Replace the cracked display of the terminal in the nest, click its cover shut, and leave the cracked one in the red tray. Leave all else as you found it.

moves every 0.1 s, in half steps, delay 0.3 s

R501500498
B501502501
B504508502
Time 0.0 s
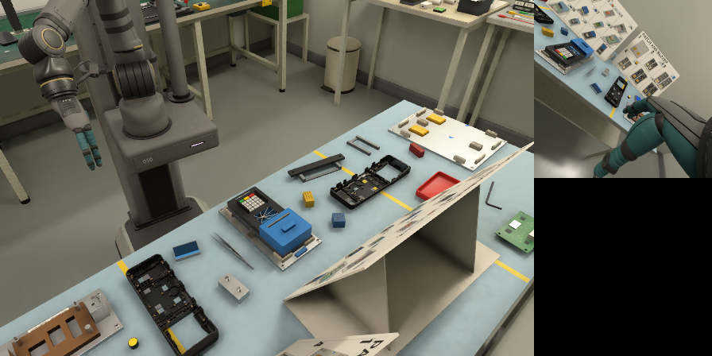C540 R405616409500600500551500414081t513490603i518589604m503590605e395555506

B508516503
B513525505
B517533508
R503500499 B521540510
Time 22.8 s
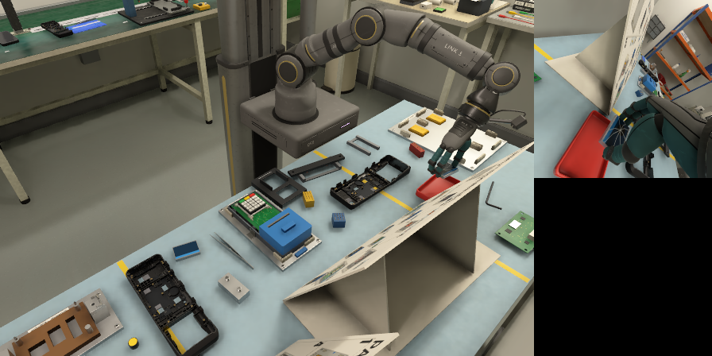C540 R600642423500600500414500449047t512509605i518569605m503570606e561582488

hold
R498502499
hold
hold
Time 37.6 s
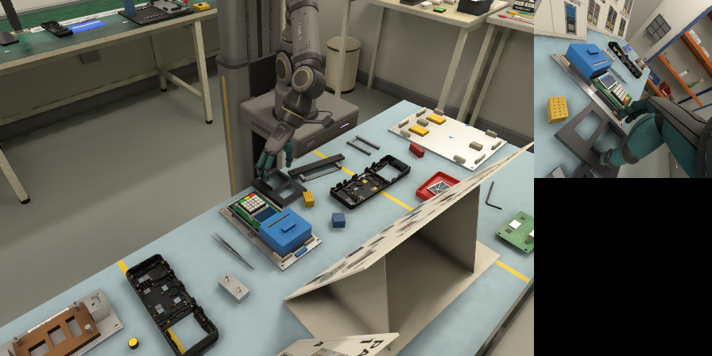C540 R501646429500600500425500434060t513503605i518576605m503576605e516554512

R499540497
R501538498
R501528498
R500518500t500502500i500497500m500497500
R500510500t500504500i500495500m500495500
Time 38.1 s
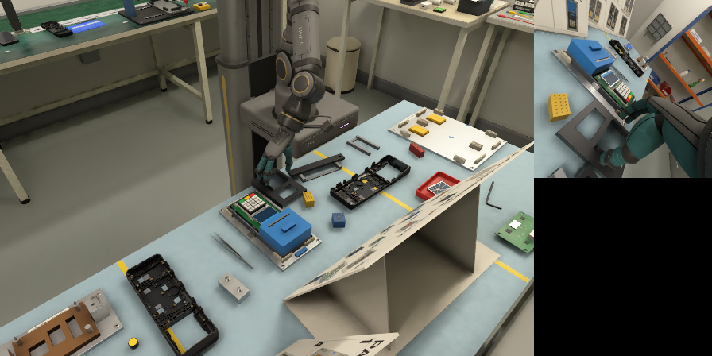C540 R501650429500600500425500434060t513503605i518576605m503576605e518555509

Rt500504500i500495500m500495500
Rt500504500i500495500m500495500
Rt500502500i500498500m500499500
Rt500508500i499495500m500498500
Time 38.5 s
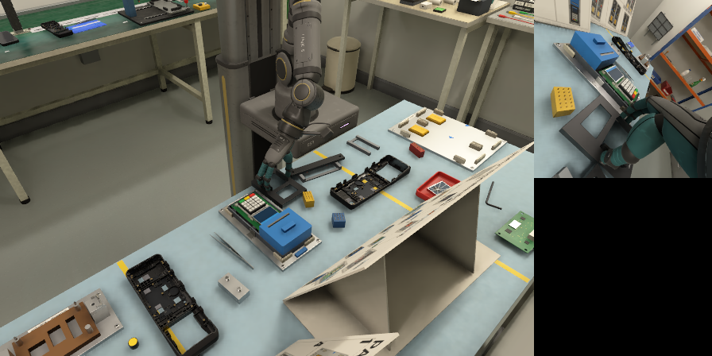C540 R501654429500600500425500434056t513504605i518573605m503574605e519555506

Rt501515499i499491499m500496499
Rt501517499i499489499m500495499
Rt501517498i500488499m500493499
R501488498t501517498m500493499
R499464497
R495438491
R490418480
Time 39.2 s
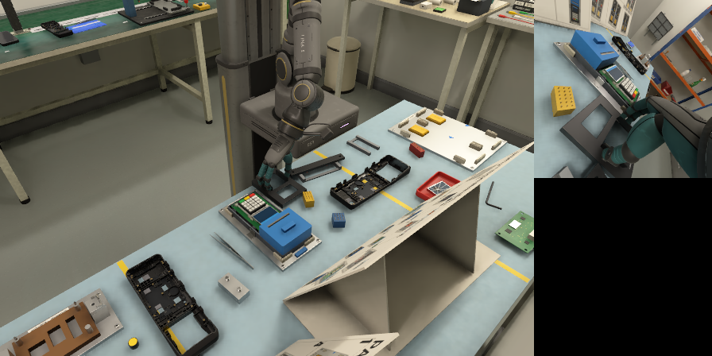C540 R501654429500600500425500434050t513508605i518570605m503571605e519555506

R476422456
R461444427
R450470404
R444490393
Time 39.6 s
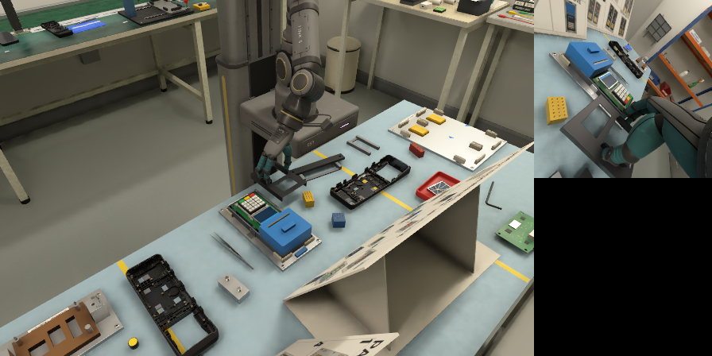C540 R501646427500600500425500434050t513508605i518570605m503570605e517554511

R450502404499502502500
R461516427
R476522456
R489522477
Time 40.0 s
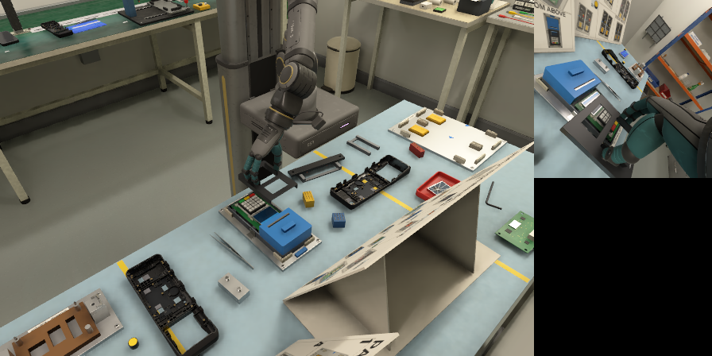C540 R493639414500600501425501434050t513508605i518570605m503570605e520556502

R497516492
hold
hold
hold
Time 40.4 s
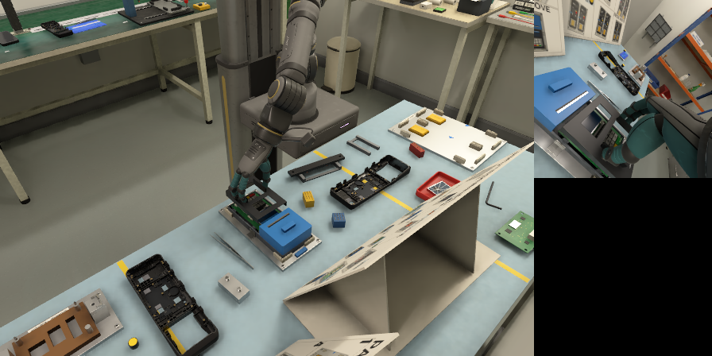C540 R488642404500600500424500435050t513508605i518570605m503570605e522560492

hold
hold
R501512498
R503522497
R504528495
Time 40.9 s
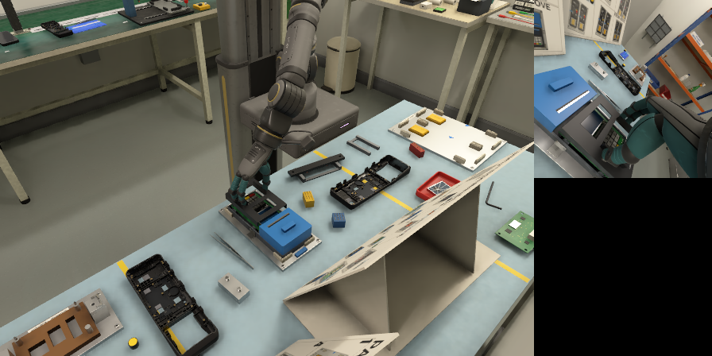C540 R488643404500600500424500435051t513507604i518570605m503571605e522560491

R504526495
R503524497
R501520498
R500520500t499518498
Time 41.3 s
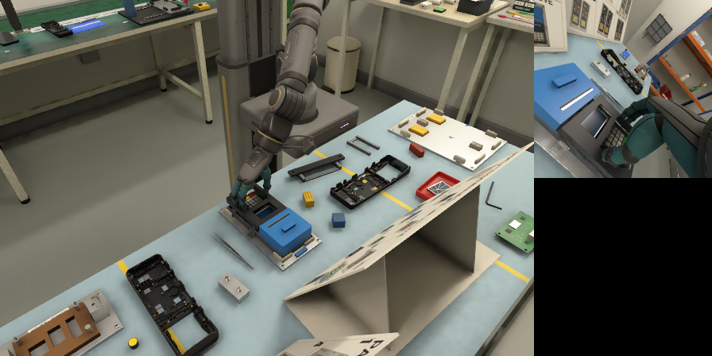C540 R488646404499600500424500435051t513507604i518570605m503571605e522561490

R500520500501500498500
R500524500
Rt501518498
R502514501
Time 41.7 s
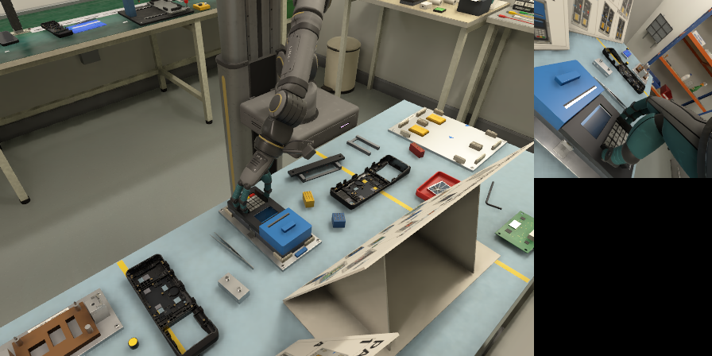C540 R488648403500600499424499435051t513507604i518570605m503570605e523562488

R502506501
R502500501
R500496500
R500494500
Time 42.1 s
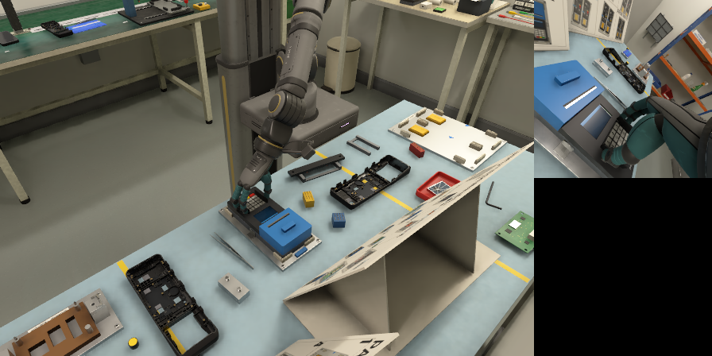C540 R488649403500600499424500435051t513507604i518570605m503570605e523562488

hold
hold
R500498500t500513499i500491499m500495499
R500496500t500505500i500497500m500498500
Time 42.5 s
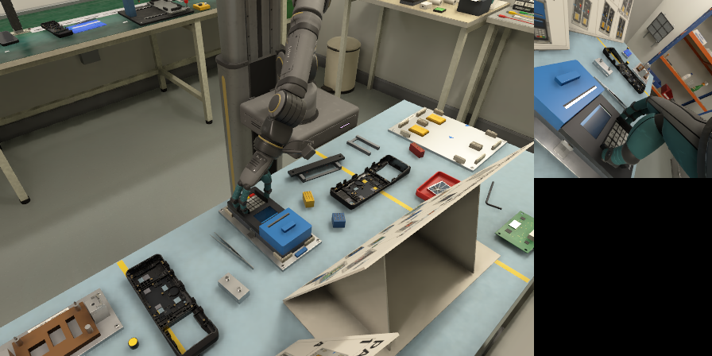C540 R488648403500600500424500435051t513507604i518570605m503571605e523562488

R502482501t500499500i500501500m500501500
R499462502t500499500i500501500
R497434507t500498500i500502500m500502500
R490416513t500496500i500505500m500504500
R479410526t500495500i500506500m500506500
R471414535t500497500
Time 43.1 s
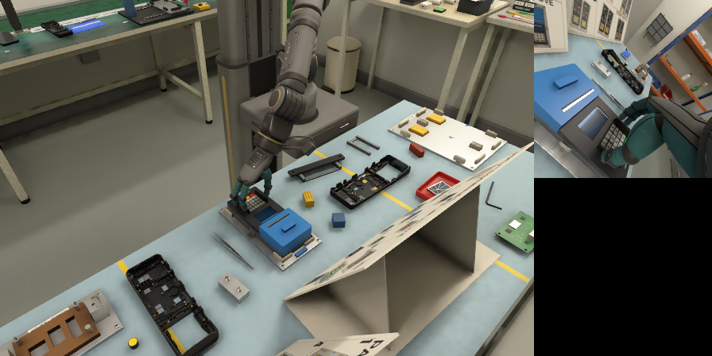C540 R488645403500600500424500435053t513505604i518571605m503572605e523561489

R469432539
R474450532
R484472519
hold
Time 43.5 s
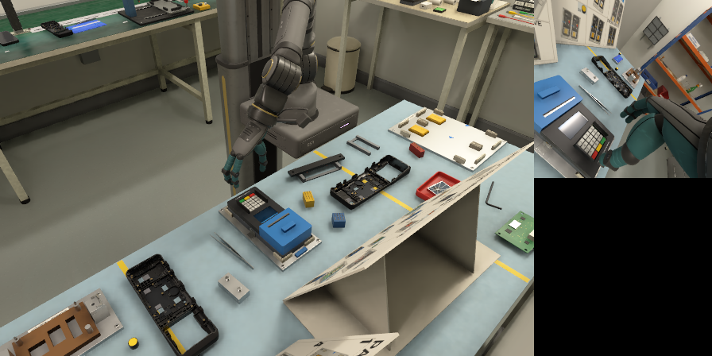C540 R485630408500600500424500435063t513501604i518577605m503577605e519557498

hold
hold
hold
hold
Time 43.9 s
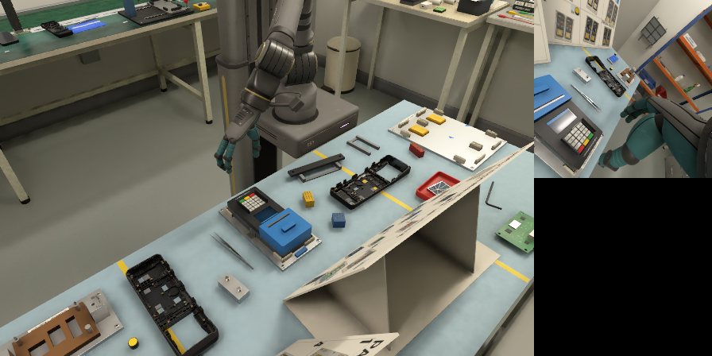C540 R482625411500600500424500435064t513501604i518577605m503578605e517556504

hold
hold
hold
hold
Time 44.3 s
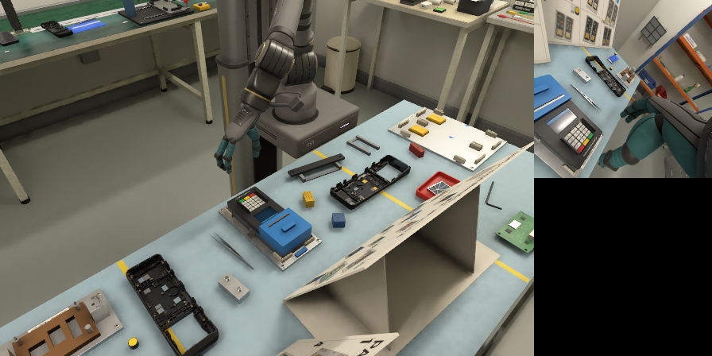C540 R482625411500600500424500435064t513501604i518577605m503578605e517556503

hold
hold
hold
hold
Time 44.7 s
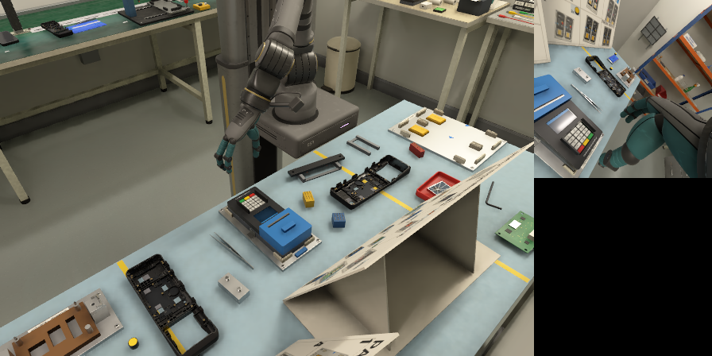C540 R482625411500600500424500435064t513501604i518577605m503578605e517556503

done
